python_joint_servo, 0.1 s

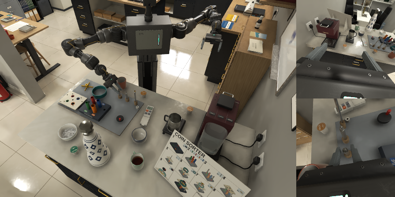R joints 78 73 -94 130 -34 -8 -100, 453 -260 91, 39 59 -71, 84 -54 0, 31. L joints 80 128 -61 144 -25 16 -79, 338 432 361, 84 -41 -36, -46 -88 -8, 110. Torso joints 803. Base. Camera 1453 -108 1090, -67 5 -74, 8 100 0
right.servo_j([1.357, 1.279, -1.639, 2.271, -0.601, -0.142, -1.743])
right.gripper.move(0.031)
left.servo_j([1.389, 2.235, -1.066, 2.510, -0.428, 0.280, -1.375])
left.gripper.move(0.110)
torso.move(0.803)
base.move(0.000, 0.000, 0.000)

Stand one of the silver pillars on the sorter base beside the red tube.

right.gripper.move(0.000)
